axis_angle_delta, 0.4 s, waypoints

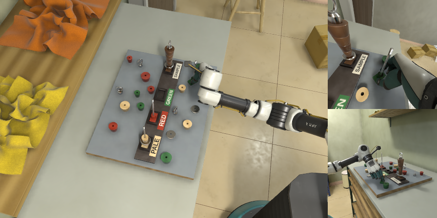R 484 -607 53, 38 -13 -92, -34 -94 0, 12, tips 15 28 125, 15 66 126, 6 43 74, -10 40 66, -21 39 60. Base. Camera 563 229 1162, 3 -51 -86, -100 -7 0

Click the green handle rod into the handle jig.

position: 0.1 0.0 -0.1; rotation: -0.64 -0.75 -0.17 0.4; gripper: 0.0; thumb: 0.0 0.5 -0.1; index: 0.0 -0.8 0.0; middle: 0.0 0.0 0.0; ring: 0.0 0.0 0.0; little: 0.0 0.0 0.0
base: 0.0 0.0 0.0
